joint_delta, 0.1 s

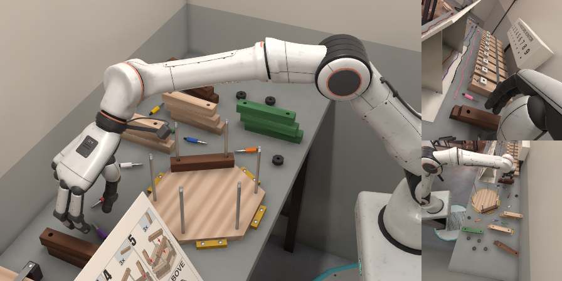R joints -4 37 67 22 66 -89, 777 186 126, 5 6 -100, 53 85 7, 46, tips 22 33 176, 34 99 177, 9 100 178, -14 57 93, -30 56 85. Torso joints 404. Base. Camera 424 879 969, 11 -75 -65, -99 -15 0

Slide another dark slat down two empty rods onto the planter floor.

R497600365479625389499t499500500i500500500r500500499l500500500 B500500500
